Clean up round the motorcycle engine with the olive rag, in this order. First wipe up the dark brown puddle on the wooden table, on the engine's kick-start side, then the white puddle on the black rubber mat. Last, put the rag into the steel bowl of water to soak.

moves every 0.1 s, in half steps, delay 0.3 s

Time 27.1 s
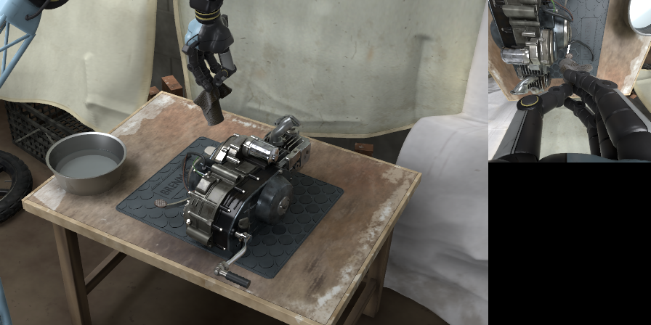C536 R484730657507599509420500560000t500492674i530497676m500514681r470499676e410622566

R461548586t500509496i500499499m500484493r500499499e527556536
R462550585t500511495i500498499m500482493r500498499e529562538
R466560580t500513493i500497498m500481492r500497498e531568539
R473572570t500515492i500497498m500480491r500496498e532574537
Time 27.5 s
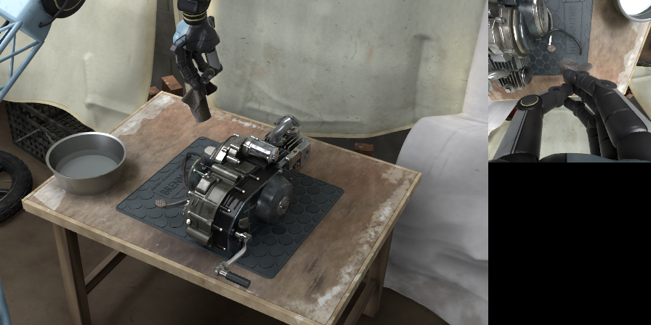C536 R476739674507599509420500560000t500491674i530496676m500514681r470498676e411630575

R485588555t500517491i500496498m500478491r500496498e531576535
R495598539t500518490r500496498e531574529
R504602524r500498499e526568525
R513604510e523564523
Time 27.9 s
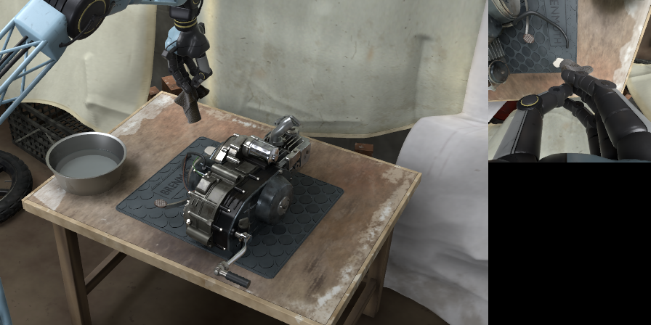C536 R470755691507599509420500560000t500492674i530493674m500514681r470494674e419649585

R518596499
R523590493
R529582485
R532582479
